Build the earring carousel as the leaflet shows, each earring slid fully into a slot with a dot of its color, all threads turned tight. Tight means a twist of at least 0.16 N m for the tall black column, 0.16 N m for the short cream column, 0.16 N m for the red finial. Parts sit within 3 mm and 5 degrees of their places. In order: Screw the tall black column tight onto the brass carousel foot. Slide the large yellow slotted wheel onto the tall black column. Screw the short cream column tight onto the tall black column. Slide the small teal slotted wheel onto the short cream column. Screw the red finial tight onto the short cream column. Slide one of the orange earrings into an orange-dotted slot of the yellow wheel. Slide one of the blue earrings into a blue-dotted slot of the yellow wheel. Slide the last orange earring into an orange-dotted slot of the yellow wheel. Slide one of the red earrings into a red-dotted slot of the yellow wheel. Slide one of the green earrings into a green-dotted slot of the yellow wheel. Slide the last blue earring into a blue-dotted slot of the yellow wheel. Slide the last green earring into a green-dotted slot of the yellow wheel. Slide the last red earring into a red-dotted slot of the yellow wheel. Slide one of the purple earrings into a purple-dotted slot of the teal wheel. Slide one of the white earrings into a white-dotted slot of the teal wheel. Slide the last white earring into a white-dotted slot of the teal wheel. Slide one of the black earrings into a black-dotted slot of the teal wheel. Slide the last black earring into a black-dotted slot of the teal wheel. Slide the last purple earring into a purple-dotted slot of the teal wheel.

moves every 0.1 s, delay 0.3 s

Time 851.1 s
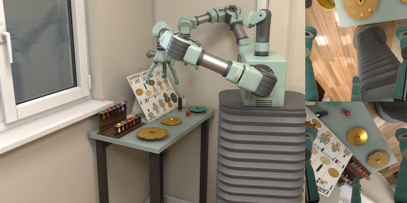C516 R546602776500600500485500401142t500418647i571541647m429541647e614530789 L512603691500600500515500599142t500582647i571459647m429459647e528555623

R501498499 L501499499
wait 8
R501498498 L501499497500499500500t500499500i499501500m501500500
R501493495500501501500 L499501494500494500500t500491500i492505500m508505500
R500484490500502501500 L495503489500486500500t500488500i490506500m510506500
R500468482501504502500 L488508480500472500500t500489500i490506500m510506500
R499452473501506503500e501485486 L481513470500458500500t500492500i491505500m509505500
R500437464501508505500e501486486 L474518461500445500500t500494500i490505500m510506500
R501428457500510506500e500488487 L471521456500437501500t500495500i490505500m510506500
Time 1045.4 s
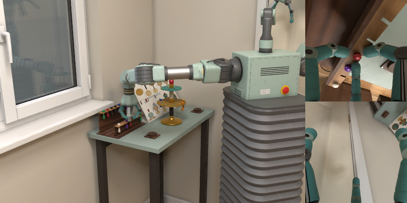C516 R662531745490591541416470545142t500418647i571541647m429541647e730510718 L467668731500600500587500549028t500522632i519489632m481489632e491591668

L502499499i496502500m504502500
Lt500497500m504502500
Lt500497500i496502500m504502500
Lt500496501i496502501m504502501
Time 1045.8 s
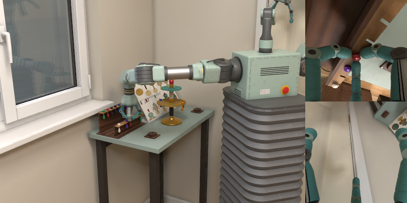C516 R662531745490591541416470545142t500418647i571541647m429541647e730510718 L467669732500600500587500549017t500516632i515491632m485491632e491591668

Lt500500499i499501499m501501499
L501499499t500498498i496503497m504503497
L501496499t500496495i493505493m507505493
L502492499t500494496i492504494m508505494
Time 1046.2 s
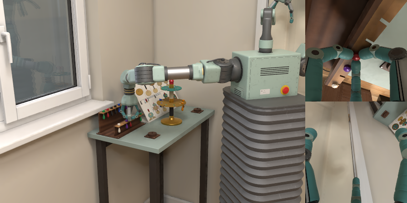C516 R662531745490591541416470545142t500418647i571541647m429541647e730510718 L467668732500600500587500549011t500514633i512493633m488493633e491591668

L508491496t500495497
L515493493
L525493494499499500500
L533490500499498500500
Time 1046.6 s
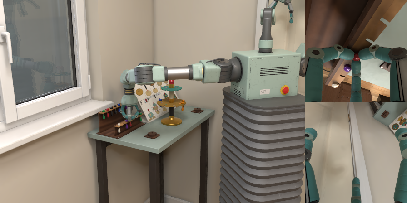C516 R662531745490591541416470545142t500418647i571541647m429541647e730511718 L467668731500600500587500549010t500514631i511494631m489494631e491591667

L538482519497495500500
L540476538496492500500
L538472557495491501500e495478561
L535471568495490501500e498472574
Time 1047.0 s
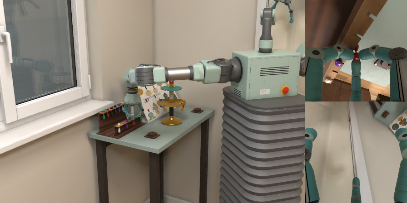C516 R662531744490591541416470545142t500418647i571541647m429541647e731511718 L474666730500600499587500550010t500514631i511494631m489494631e492592664

L532473574495491501500
L530476576495491501500
L531480576495492502500
L533484577496492502500
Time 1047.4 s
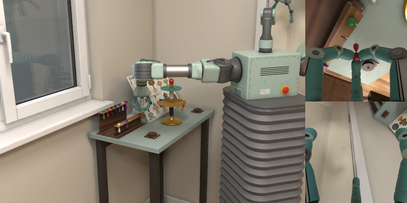C516 R662531745490591541416470545142t500418647i571541647m429541647e730511718 L486658747500600494581504558010t500514631i511494631m489494631e491584685

L537489576496492503500
L542493573496491503500
L552497565497490504500
L561500553497489504500
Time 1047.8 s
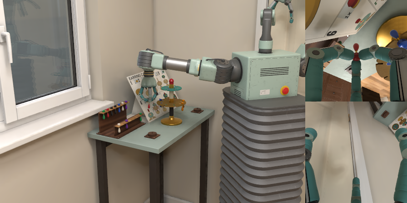C516 R662531745490591541416470545142t500418647i571541647m429541647e730511718 L495652772499599488575509565010t500514631i511494631m489494631e497578713

L571501534499488506500
L577501514500487506500
L575501493501487507500
L567501478502488506500
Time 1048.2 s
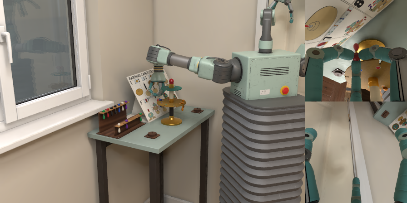C516 R662531745490591541416470545142t500418647i571541647m429541647e730511718 L511651792496599484567515573010t500514631i511494631m489494631e509578734

L546501472502491504500
L527501473502494502500
L511500482
hold
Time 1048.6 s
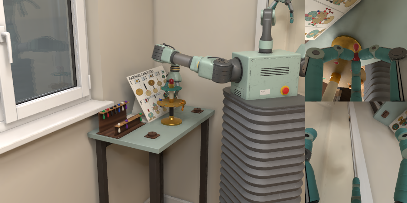C516 R663531745490591541416470545142t500418647i571541647m429541647e730511718 L534652791491598484556518581010t500514631i511494631m489494631e511578738

L501499496
hold
hold
hold
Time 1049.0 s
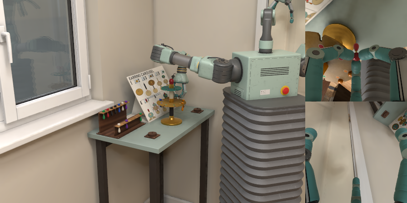C516 R662531745490591541416470545142t500418647i571541647m429541647e730511718 L539653786491598485552518583010t500514631i511494631m489494631e510578735

L497499495
L494499492
L491500489
L491500487
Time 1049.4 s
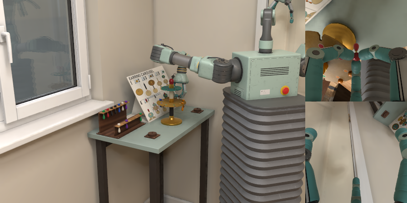C516 R663531745490591541416470545142t500418647i571541647m429541647e730511718 L539653785491598485552518583010t500514631i511494631m489494631e509578735

L493501488
L495501490
hold
L499500496
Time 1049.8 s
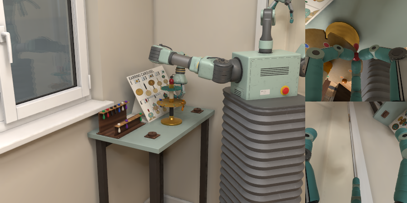C516 R662531745490591541416470545142t500418647i571541647m429541647e730511718 L536653782491598485552518583010t500514631i511494631m489494631e507578732

L500499498
hold
hold
hold
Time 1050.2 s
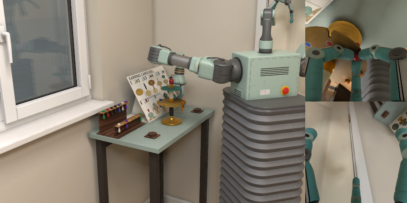C516 R663531745490591541416470545142t500418647i571541647m429541647e730511718 L535653781491598485553518583010t500514631i511494631m489494631e506578730

Lt500498499i497502498m503502498
Lt500499500i499500500m501500500
Lt500502500i501499500m499499500
Lt500503500i502498500m498499500
